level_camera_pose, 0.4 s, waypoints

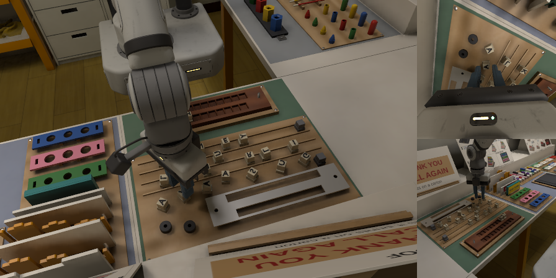R -81 500 326, 0 100 1, -69 -1 72, 26. Camera 1349, -5 75 66, 100 6 0
R480625331500600501431499572026

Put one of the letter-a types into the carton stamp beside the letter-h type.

R480630331500600501431500572026
